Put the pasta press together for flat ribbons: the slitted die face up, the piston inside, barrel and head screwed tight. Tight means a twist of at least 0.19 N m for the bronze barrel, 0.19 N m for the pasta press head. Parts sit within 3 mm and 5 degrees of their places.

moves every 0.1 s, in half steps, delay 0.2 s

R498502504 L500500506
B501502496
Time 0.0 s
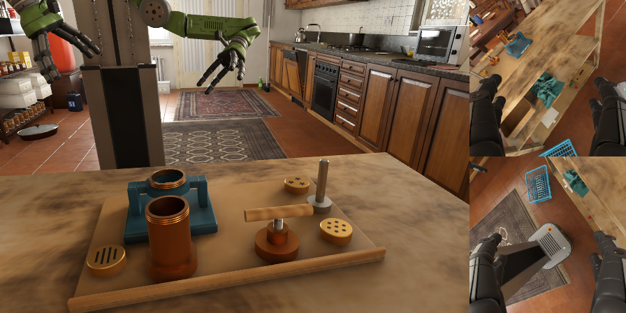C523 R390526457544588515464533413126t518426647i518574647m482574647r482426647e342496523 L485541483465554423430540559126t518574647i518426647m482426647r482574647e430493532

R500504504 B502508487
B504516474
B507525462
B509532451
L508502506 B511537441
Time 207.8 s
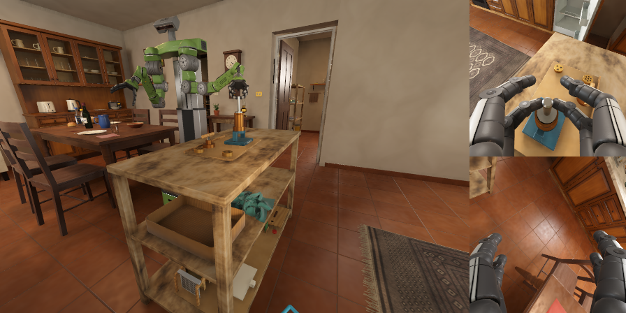C518 R305494588467571438423441474126t518426647i518574647m482574647r482426647e329506679 L508495517501560420400500499034t518525647i518475646m482487643r482513643e448481610

hold
L498496504
hold
hold
L498520504
L498544504
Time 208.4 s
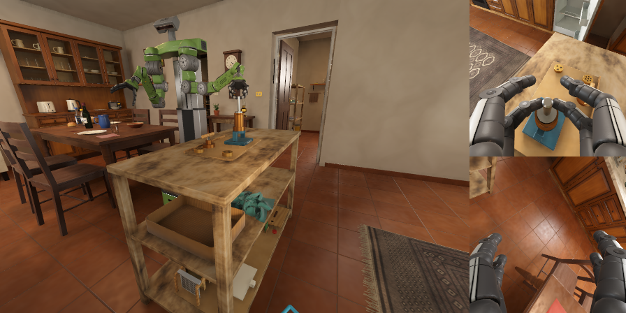C518 R305494588467571438423441474126t518426647i518574647m482574647r482426647e329506679 L508495518501560420400500499034t518525647i518475646m482487643r482513643e448481610

L500556503
L500556503
L498546504
L498534504
L498526504
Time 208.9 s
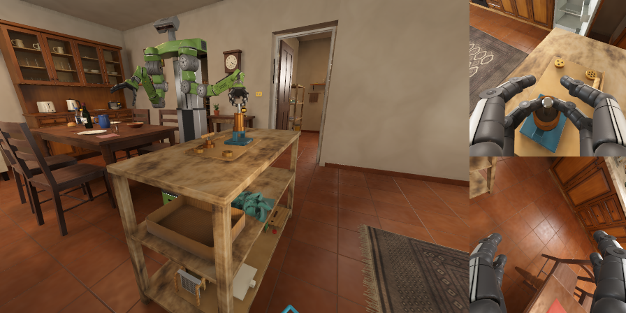C518 R305494588467571438423442474126t518426647i518574647m482574647r482426647e329506679 L508506518500560420400500499034t518525647i518475646m482487643r482513643e446485612

L498518504
L500508503
hold
L500498503
hold
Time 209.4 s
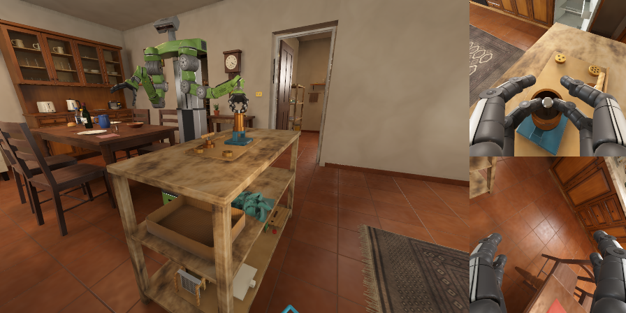C518 R305494588467571438423442474126t518426647i518574647m482574647r482426647e329506679 L508513518500560420400500499034t518525647i518475646m482487643r482513643e445488612

Lm500513495r500487495
L498498504500502500500m500505498r500495498
L500498503500504500500m500499500r500501500
L498498501500502500500t500502500i500498500m500499500r500501500
L498496501500498500500m500499500r500501500
L493480500502498499500t500501500i500499500
L484466495506500498500
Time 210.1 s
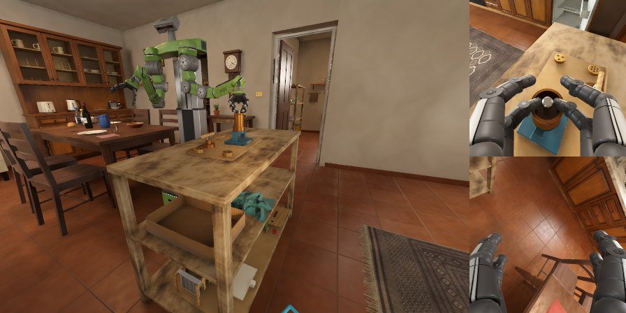C518 R305494588467571438423441474126t518426647i518574647m482574647r482426647e329506679 L508513518499560420400500501034t518525647i518475646m482485643r482515644e446487612

L463470483518506494500t500499500i500501500
L443486473529510489500
L433496467533512488500m500495501r500506501
L432502466536514488500m500492502r500508502
L435514466539514489500m500492502r500508502
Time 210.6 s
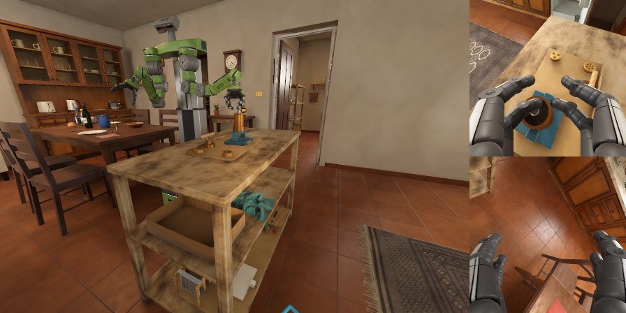C518 R305494588467571438423441474126t518426647i518574647m482574647r482426647e329506679 L500509514500570428400505504036t518526647i518474646m482485643r482515644e444484608

L437526469539516489500m500494502r500506502
L439538468538518491500m500496501r500504501
L440550470537518493500i500499500
L441558471538518494500m500498501
L445564473536518495500
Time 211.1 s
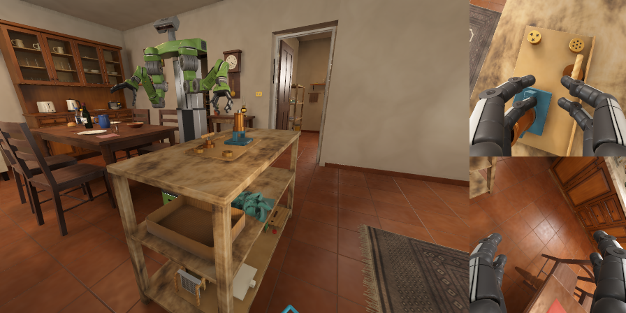C518 R305494588467571438423441474126t518426647i518574647m482574647r482426647e329506679 L483515505500591457403510521035t518526647i518475646m482476646r482524646e441476595

L451562474535516497500
L455558476533516498500
L464544482526514498500
L474530489519510499500
L485514496
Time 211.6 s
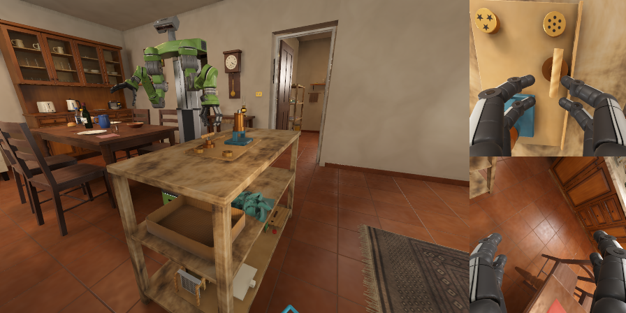C518 R305494588467571438423442474126t518426647i518574647m482574647r482426647e329506679 L468533498499600492408503540036t518526647i518474646m482474647r482526646e439469575

hold
hold
Le500514497
hold
hold
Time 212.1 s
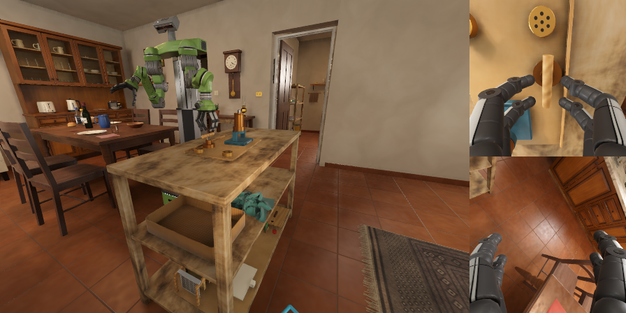C518 R305494588467571438423442474126t518426647i518574647m482574647r482426647e329506679 L465538496500600500410500544036t518526647i518474646m482474647r482526646e439466569

hold
hold
L500514503
L500532503500502500500
L500538503
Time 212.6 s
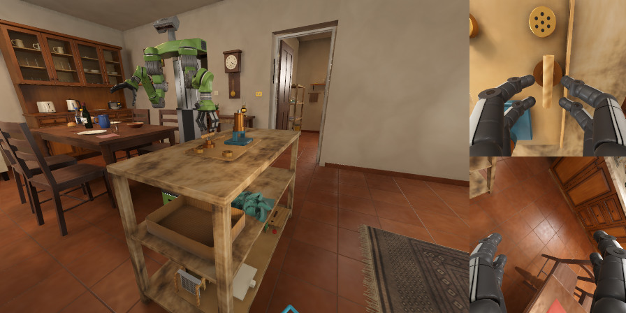C518 R305494588467571438423442474126t518426647i518574647m482574647r482426647e329506679 L465538496500600500410500544036t518526647i518474646m482474647r482526646e439467569

L500532503
L500516503
hold
hold
L498498504
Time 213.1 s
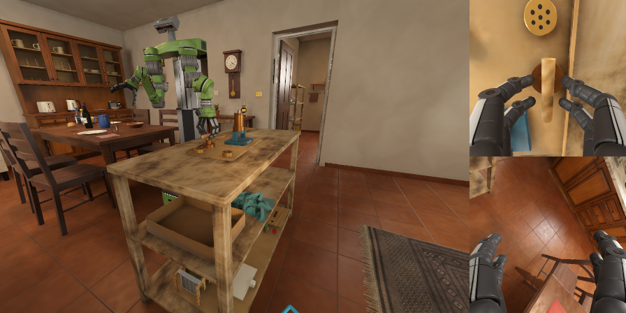C518 R305494587467571438423442474126t518426647i518574647m482574647r482426647e329506679 L465546496500600500411500545036t518526647i518474646m482474647r482526646e439470568

Lt500497500i500503500m500503500r500498500
Lt500492500i500508500m500509500r500492500
Lt500488500i500512500m500512500r500489500
Lt500489500i500512500m500512500r500489500
Lt500492497i500512496m500513495r500488496
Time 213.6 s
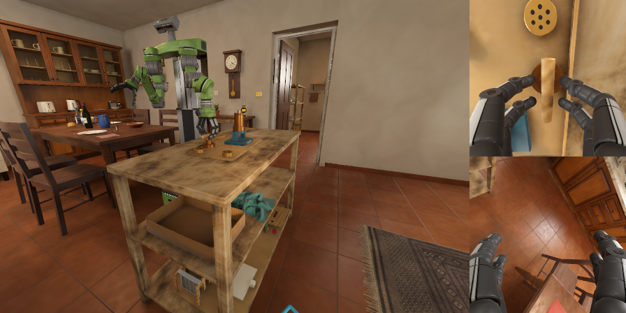C518 R305494588467571438423442474126t518426647i518574647m482574647r482426647e329506679 L465546496500600500411500545031t518523647i518476646m482476647r482524646e439470568

Lt500481491i500527487m500527486r500473487
L500494503t500479489i500530483m500530483r500471484
L500476503t500477487i500532481m500532481r500468481e498498501
L501458504t500475485i500535478m500535478r500465478e500492503
L509446508t500475486e504486505
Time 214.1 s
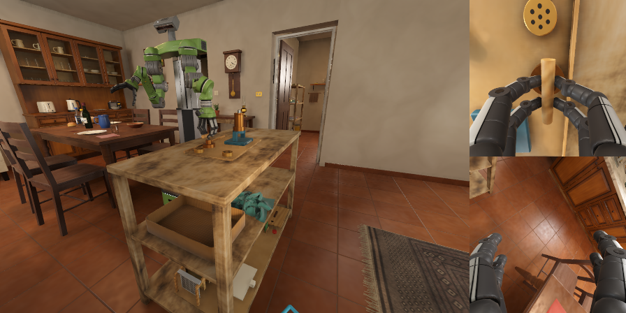C518 R305494587467571438423442474126t518426647i518574647m482574647r482426647e329506679 L465546496500600500411500545010t518513646i518487645m482487645r482513645e439470568

L518434514t500475486i500537477m500537477r500464478
L526420518t500474484i500538475m500538475r500463476
L533412521e516476508
L538406524500502500500t500474485r500464477e518476507
L538404524
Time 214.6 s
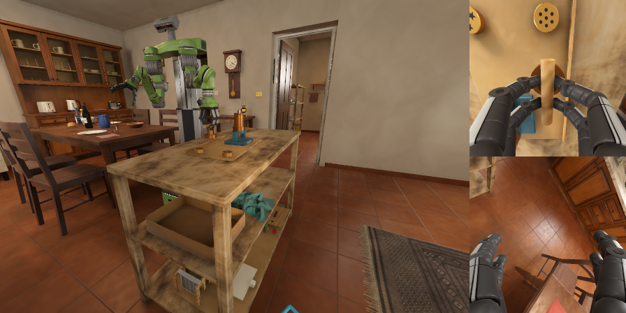C518 R305494588467571438423441474126t518426647i518574647m482574647r482426647e329505679 L469532498500600500411500545009t519512645i518487645m482487645r482512644e440466571

L538402524r500463476
L537404527e523454501
L544408529502502499500e527460500
L554418532
L566434538500502500500
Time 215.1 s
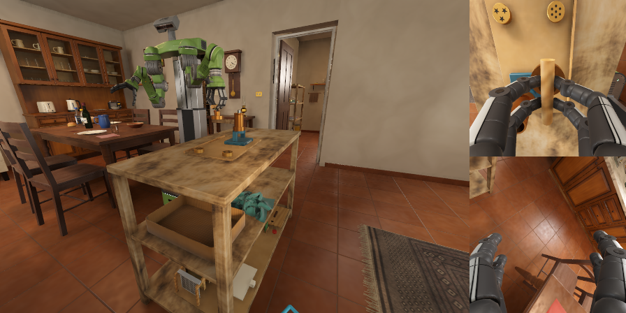C518 R305494588467571438423441474126t518426647i518574647m482574647r482426647e329505679 L479507504500600499411500546009t519512645i518487645m482487645r482512644e445457573

L576456546
L580480548
L576496546500502500500
L557504537
L539504526
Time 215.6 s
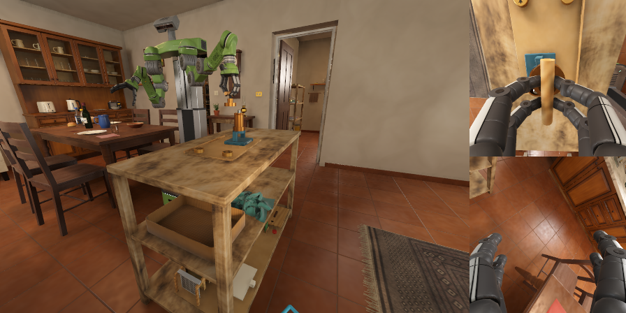C518 R305494588467571438423442474126t518426647i518574647m482574647r482426647e329505679 L498493514500600500412500547009t519512645i518487645m482487645r482512644e455449576

L519500516
hold
hold
hold
L500508503
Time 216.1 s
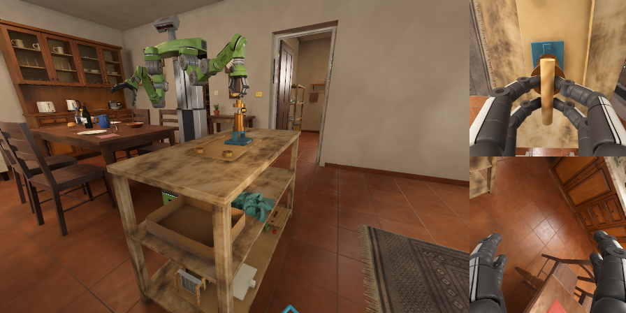C518 R305494588467571438423442474126t518426647i518574647m482574647r482426647e329505679 L508495520500600500412500548009t519512645i518487645m482487645r482512644e460450579

L500520503e500522497
Re500502493 L499524506e500526497
L498520504
L498516504
L498512504
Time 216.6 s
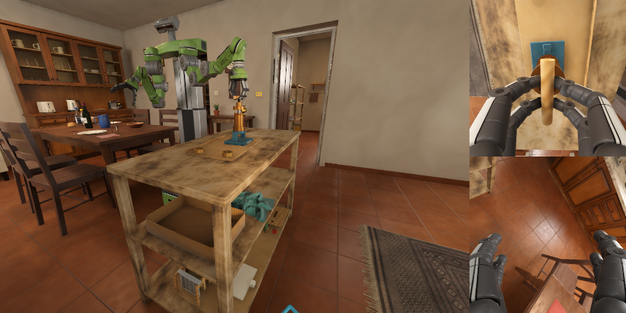C518 R305494588467571438423442474126t518426647i518574647m482574647r482426647e329506679 L508499520500600500412500548009t519512645i518487645m482487645r482512644e460453579

L498510504500500500500
L498510504
L498506504
hold
hold
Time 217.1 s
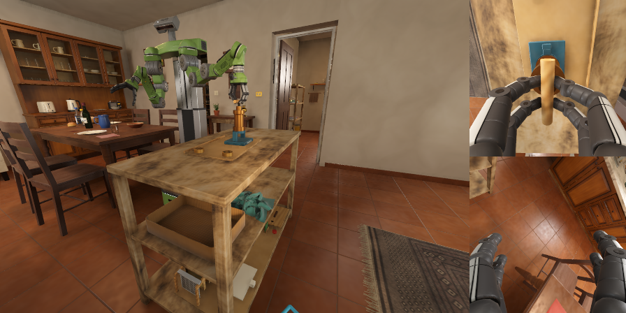C518 R305494588467571438423442474126t518426647i518574647m482574647r482426647e329506679 L508504520500600500412500548009t519512645i518487645m482488645r482512644e460457579

L500500503500522500500
L500500503500550500500
L500500503500574500500
L500500503500590500500
L500500503500598500500
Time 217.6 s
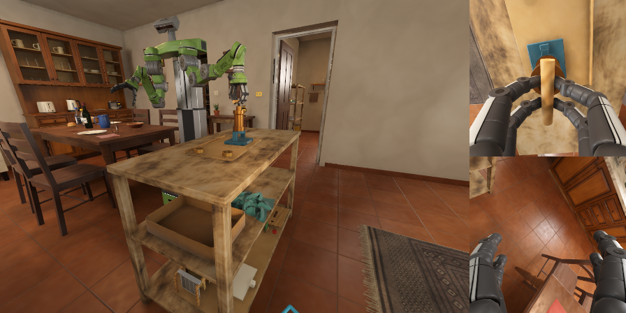C518 R305494588467571438423442474126t518426647i518574647m482574647r482426647e329506679 L507504520500600500422500563009t519512645i518487645m482488645r482512644e460458579

L498500501500600500500
L498500501500600500500
L498500501500598500500
L498500501500580500500
L498500501500560500500
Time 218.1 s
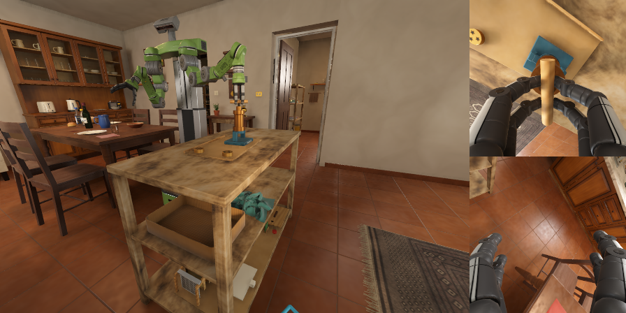C518 R305494588467571438423442474126t518426647i518574647m482574647r482426647e329506679 L507504520500600500501500600009t519512645i518487645m482488645r482512644e460461578

L498492501500534500500
L498486501i500538475
L498484501
hold
hold
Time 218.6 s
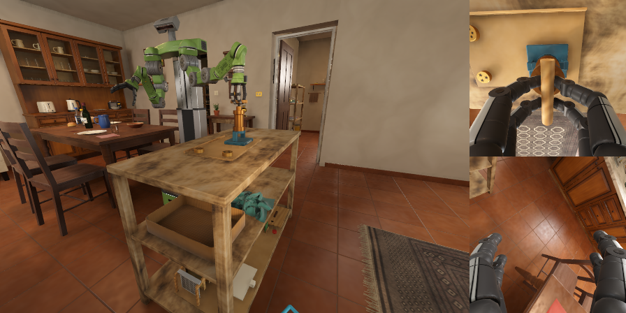C518 R305494587467571438423441474126t518426647i518574647m482574647r482426647e329506679 L508504520499600500546500589009t519512645i518487645m482488645r482513644e461463578

L497490502t500486493i500522489m500521490r500479490
Lt500500499i500501500m500501500r500499500
L498480501t500501500i500499500m500499500r500501500
Re499502498 L500468503t500501500i500499500m500499500r500501500e502464499
L500458503t500500499i500499499m500499499r500500499e502456499
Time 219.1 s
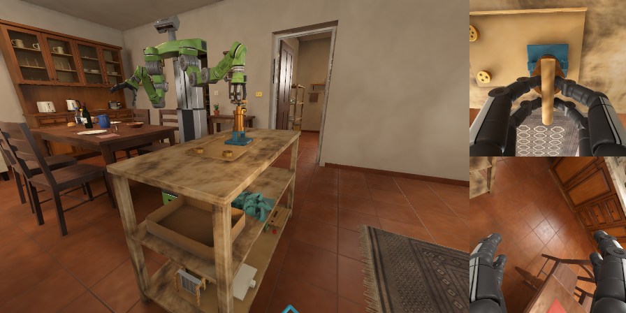C518 R305494588467571438423441474126t518426647i518574647m482574647r482426647e329506679 L507504520500600500546500589013t519514645i518486646m482486646r482515646e461463578

Re500498500 L498466504t500501499i500498499m500498499r500500499e500462500
L499484506t500504501i500496501m500495501r500503501
Lt500505501i500496501m500495501r500504501
Lt500504501i500496501m500496501r500504501
Lt500503501i500497501m500497501r500503501
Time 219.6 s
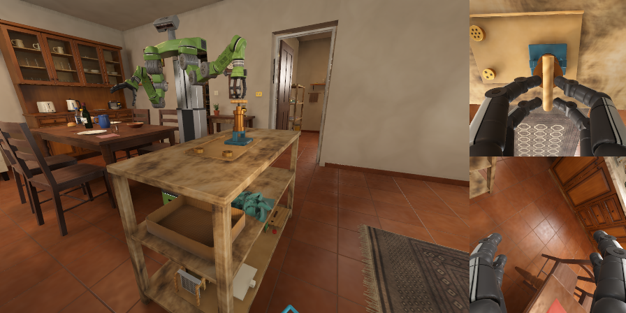C518 R305494588467571438423442474126t518426647i518574647m482574647r482426647e329506679 L507497520500600500546500589018t519517645i518483645m482483645r482517645e461454578

L500498507t500499501i500501501m500501501r500499501
L507496522t500497501i500503501m500504501r500496501
L513496538t500496500i500505500r500495500
L517498547t500495500i500505500m500505500r500494500
L518500544t500495500i500505500m500506500r500494500
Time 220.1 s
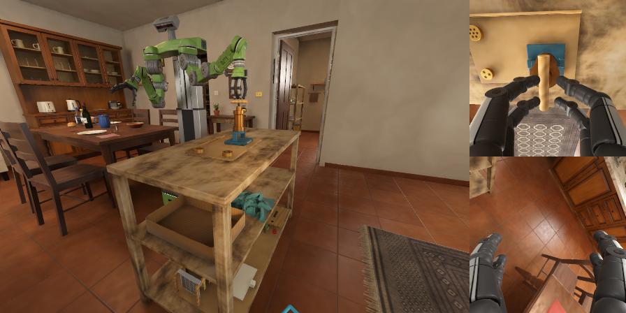C518 R305494588467571438423442474126t518426647i518574647m482574647r482426647e329506679 L509497524500600500546500589019t519517647i518483647m482483647r482517647e461455580

L514510532t500495500i500505500m500506500r500495500
L507520520t500495500i500505500m500506500r500494500
L502526509t500495500i500505500m500506500r500494500
L501526502t500495500i500505500m500506500r500494500
L513516488t500495500i500505500m500505500
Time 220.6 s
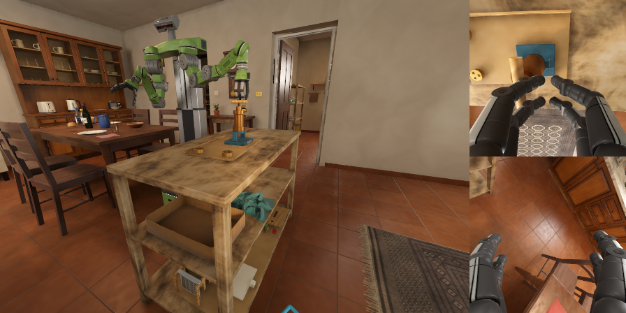C518 R305494588467571438423441474126t518426647i518574647m482574647r482426647e329506679 L513500531500600500546500589006t519511647i518489647m482490647r482510647e462458584

Re500502500 L527502470t500499500i500502499m500503499r500497499e523472473
L528498450t500491495i500514493m500516492r500484492
L517498435t500479488i500530481m500532480r500468480
L490498430t500474485i500532478m500536475r500464475
L464502432t500481490i500521487m500526484r500473484
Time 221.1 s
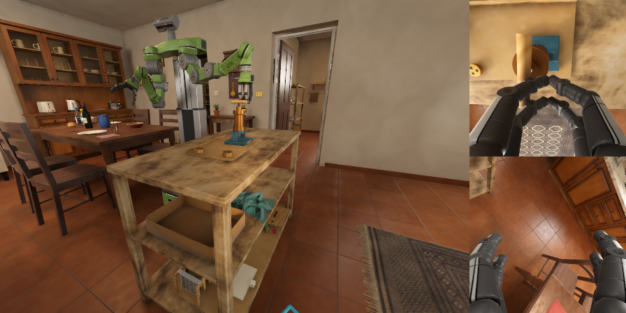C518 R305494588467571438423442474126t518426647i518574647m482574647r482426647e329506679 L518503522499600500546500589000t519508647i518497645m482494647r482506647e466455579

L440502450t500489494i500512494m500516491r500483491
L427500475t500497498i500502499m500506497r500494497
L424498509t500493496i500508496m500512494r500488494
L431496538t500480488i500526483m500530480r500470480
L452496563t500469478i500540467m500543464r500457464
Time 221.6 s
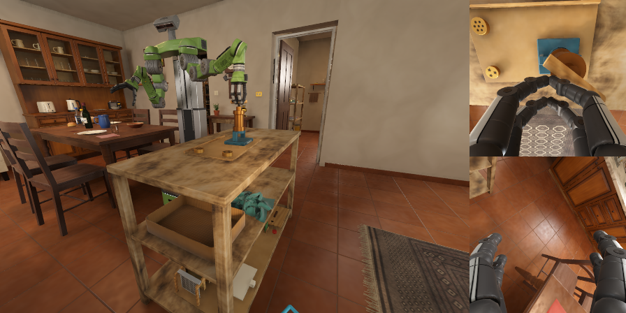C518 R305494587467571438423442474126t518426647i518574647m482574647r482426647e329506679 L505504509500600500546500589000t518507646i518495645m482494647r482506647e462451571

L479498575t500468478i500541466m500544462r500456462
L509502576t500469478m500544463r500457463
L536508568
L558506549t500472480i500538470m500541466r500460467
L572502526t500478486i500530479m500534476r500467476
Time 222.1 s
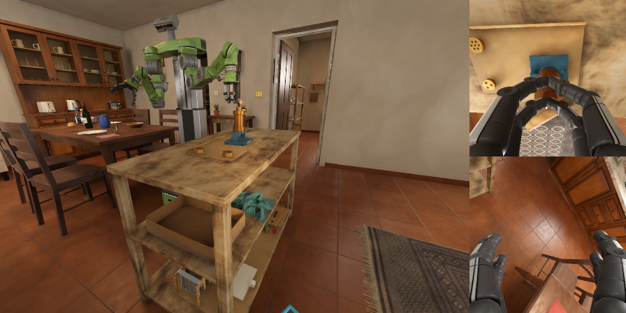C518 R305494588467571438423442474126t518426647i518574647m482574647r482426647e329506679 L500503527500600499546501589000t518505645i518496644m482495646r482504645e454461586

L572498496t500484490i500522486m500526483r500475483
L567502470t500491495i500513493m500517491r500484491
L548500444t500498498i500503498m500506496r500494496
L522500432t500501500i500498501m500501499r500498499
L489498428t500501499r500498498
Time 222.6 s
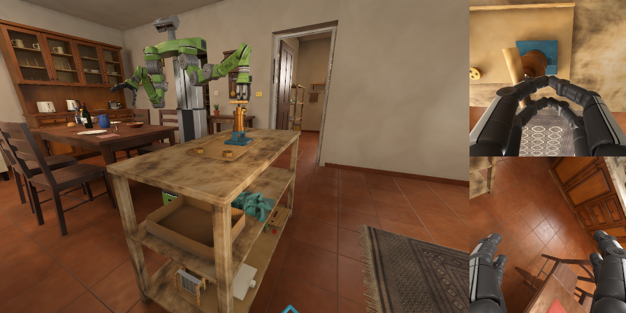C518 R305494588467571438423441474126t518426647i518574647m482574647r482426647e329506679 L517504524499600500546500589000t518507645i518496644m482495646r482506646e466454579

L461500434
L438500454
L426500478t500493497i500506497m500510495r500490495
L426500510t500480489i500524484m500528482r500472482
L434498539t500470480i500538468m500541466r500459466
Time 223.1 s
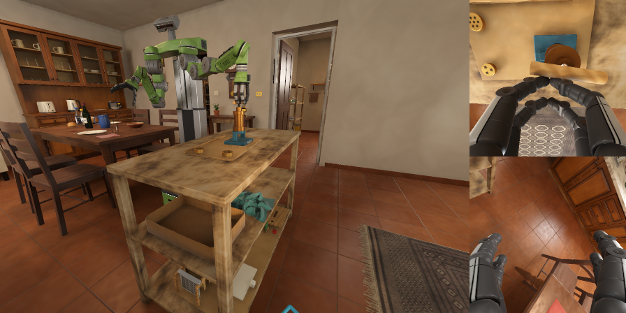C518 R305494587467571438423442474126t518426647i518574647m482574647r482426647e329506679 L507504509500600500546500589000t518508645i518495645m482494646r482506645e461451571

L454498562t500470480i500539467m500542465r500458465
L479498575t500504503i500497503m500499502r500502503
L510502577t500504503i500498503r500502503
L535508571t500502502m500501501
L558506549t500498501i500501501
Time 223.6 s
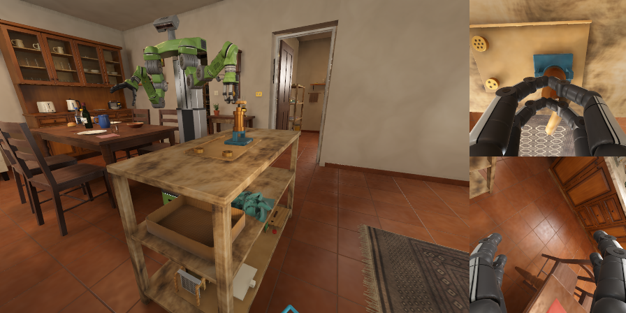C518 R305494588467571438423442474126t518426647i518574647m482574647r482426647e329506679 L497503522501600499546501589000t518507645i518495645m482493646r482504645e453459582

L572500524t500497500i500502500
L572498494t500493496i500512494m500513493r500488494e549484476
Re501500502 L567504466t500480488i500530481m500531481r500469481e552478459
L547502443t500477485i500535476m500535476r500464475
L520498430t500484491i500525485m500525485r500473484
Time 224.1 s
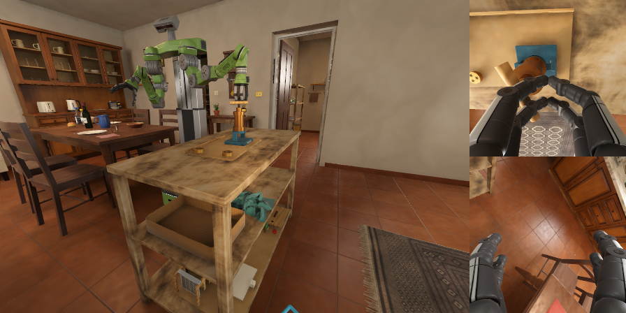C518 R305494588467571438423442474126t518426647i518574647m482574647r482426647e329506678 L515505527499600500546500589000t518506645i518495646m482495646r482505646e464457582

L485498429t500491495i500514492m500516492r500483491
L457500435t500498499i500503498m500505498r500493497
L437500455t500500499i500500499m500502498r500497498
L427498479i500500499m500502498
L427498512t501493496i500509495m500511494r500488493
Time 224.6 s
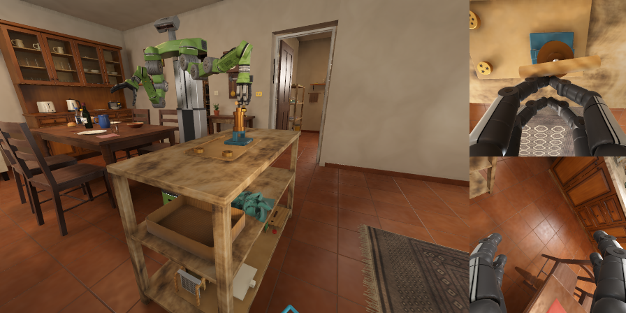C518 R305494588467571438423441474126t518426647i518574647m482574647r482426647e329506679 L513505511499600500546500589000t518508646i518496646m482494646r482505646e466449572

L434498539t501480489i500527483m500529482r500471481
L453500555t501470480i500540467m500542466r500458465
L476498555t500504502i500497502m500498502r500502502
L493500548t500501502i500499502m500500502r500501502
L500506537m500501501
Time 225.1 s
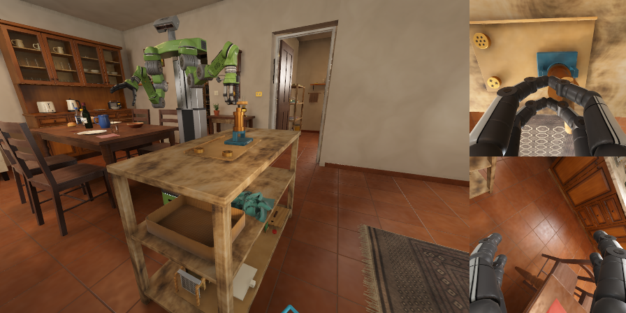C518 R305494588467571438423442474126t518426647i518574647m482574647r482426647e329506679 L497504517501600499546501589000t519505644i518496645m482494645r482503645e454458578

L504504522t500498501
Lt500495497i500508496m500510495r500492496
Lt500482490i500527484m500529483r500473484
Lt500471481i500541468m500543468r500460468
L500498503t500470478i500543464m500544463r500458463
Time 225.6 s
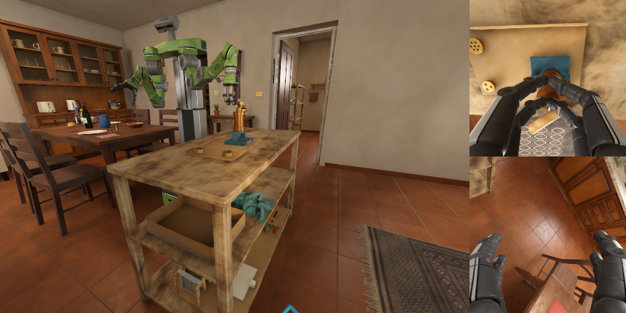C518 R305494588467571438423442474126t518426647i518574647m482574647r482426647e329506679 L497505523500600500546500589000t518506646i518495646m482493646r482504646e452460584

L497488502t500481486i500530477m500532476r500470476
L494476502500502500500t500503497i500502495m500504494r500499495
L496470501500508500500t500520501i500480501m500482500r500521501e499488496
L500472500500518500500t500520502i500476503m500479502r500523502e505490494
L513480498500536500500i500479504e513494490
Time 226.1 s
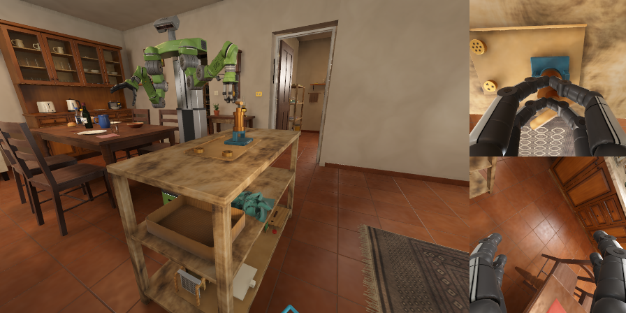C518 R305494588467571438423441474126t518426647i518574647m482574647r482426647e329506679 L496501523500600500548500588001t518511644i518494643m482492644r482507644e452458583

L526492498500552500500t500506501i500490501r500510501
L532498496500560500500t500501500m500497500r500503500
L534496495500562500500t500499500i500500499e522492486
L529498496500558500500i500501500m500501500r500499500
L526498498499550498500
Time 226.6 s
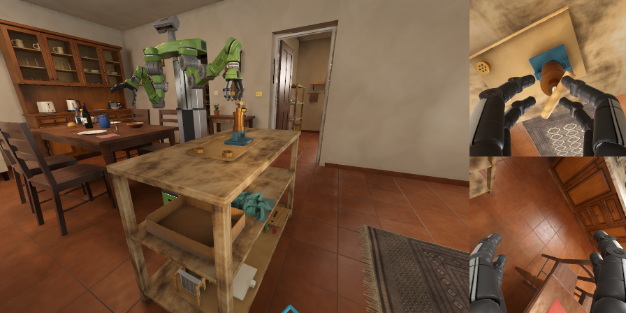C518 R305494588467571438423442474126t518426647i518574647m482574647r482426647e329506678 L502499521500600500579500561036t518526646i518474647m482474647r482526646e456457580

L517504500499538498500m500501500
L510510500499526498500t500499500m500501500r500499500
L504516502
L501518502500504500500t500499501i500501500m500501500r500499500
L500520503m500501500
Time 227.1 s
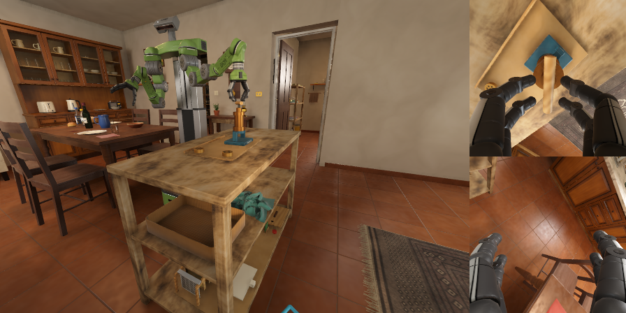C518 R305494588467571438423442474126t518426647i518574647m482574647r482426647e329506678 L507501520500600500596500528034t518525646i518475647m482475647r482525646e460457578

L500516503
L498510504
hold
L498498504
hold
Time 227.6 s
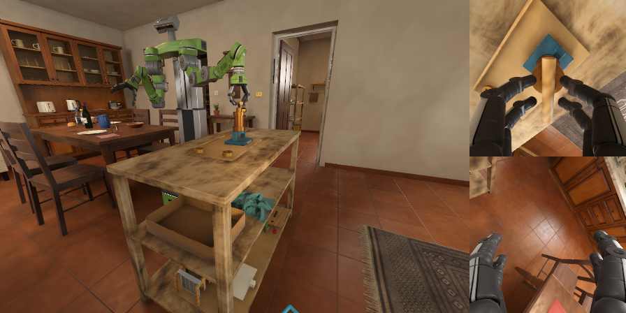C518 R305494588467571438423442474126t518426647i518574647m482574647r482426647e329506678 L507505520500600500596500527032t518524647i518476647m482476647r482524646e460461578

Lt500496500i500503500m500503500r500498500
L500498503498502501500t500491500i500508500m500508500r500492500
L500498503498504501500t500496500i500503500m500503500r500497500
L500496503499504498500t500490496i500515495m500515495r500486495
L500496503499506498500t500497500i500502500m500502500r500499500
L498498504500506500500t500496500i500503501m500503501r500497501
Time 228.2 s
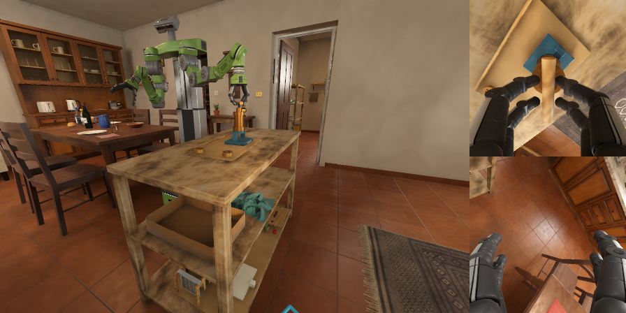C518 R305494588467571438423442474126t518426647i518574647m482574647r482426647e329506678 L508505520500600500597500525018t518517646i518483646m482482646r482518646e460461578

L498498504500506500500t500495498i500509497m500507498r500492498
L498500504500516500500t500482490i500529485m500527486r500472486
L500500503500530500500t500472483i500541472m500539474r500459473
L500498503500544500500t500475486i500538476m500535478r500462477
L498496504500552500500t500475485i500539474m500535477r500463476
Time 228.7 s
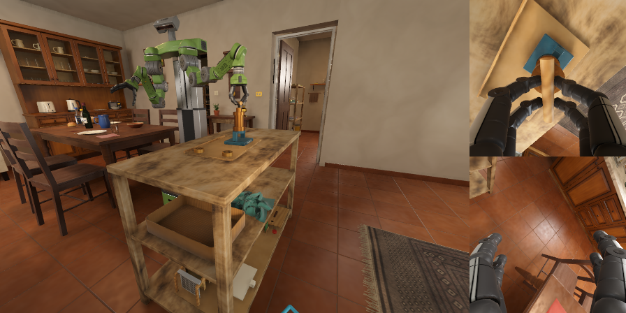C518 R305494588467571438423442474126t518426647i518574647m482574647r482426647e329506678 L508505520500600500599500515012t518513645i518486645m482487645r482515645e460461578

L498494504500544500500t500474485i500539474m500536476r500462475
L500494503500534500500
L500494503500528500500t500474484i500541472m500537475r500460473
L498494504499524498500
L498494504499524498500
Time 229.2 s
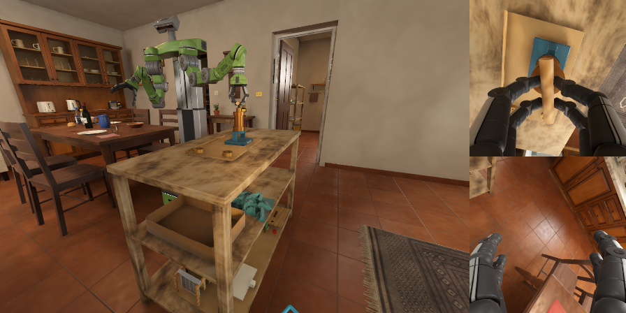C518 R305494588467571438423442474126t518426647i518574647m482574647r482426647e329506678 L508506520500600500597500476010t519512644i518486645m482488644r482514645e461463578

L498492504500524500500
L498492504500524500500t500473484i500542470m500538475r500459472
L498492504500524500500r500459471
L498492504500518500500i500543469
L500492503500512500500
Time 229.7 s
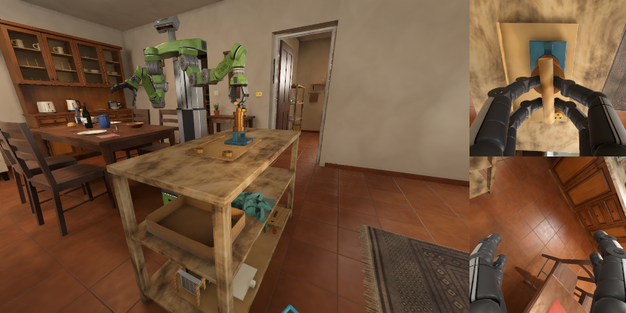C518 R305494587467571438423441474126t518426647i518574647m482574647r482426647e329506679 L508506520500600500590500456010t519512644i518486645m482488644r482515645e461464578

L498492504500510500500
L498492504500510500500
L500492503500510500500m500537476
L498492504499510498500
L498492504499510498500
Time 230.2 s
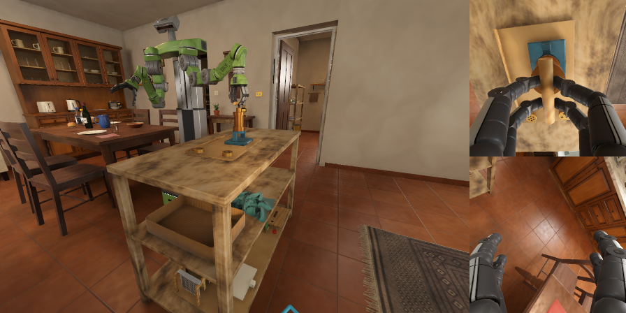C518 R305494588467571438423441474126t518426647i518574647m482574647r482426647e329506679 L508506520500600500585501447010t519512644i518486645m482488644r482515645e461464578

L498492504500510500500t499474485i500543470m500536477
L498496504500498500500i500542471r500459472
hold
Li500543469r500459471
hold
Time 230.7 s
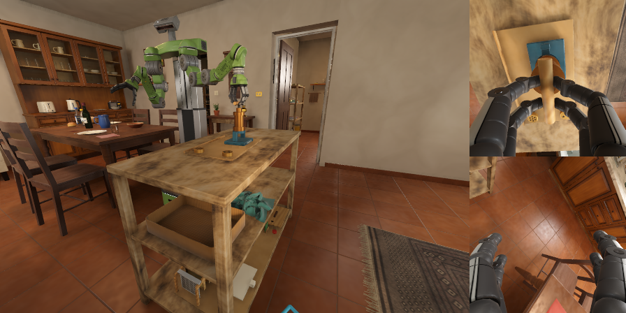C518 R305494588467571438423442474126t518426647i518574647m482574647r482426647e329506679 L508506520500600500584500446010t518512644i518486645m482488644r482515645e461465578

L498496504
Lt500475485i500542470m500535478r500459472
L498496504500506500500
L498496504500510500500
L498496504500512500500t500476486m500534479
L498496504499512498500
L498498504500498500500i500541471m500533480r500459472
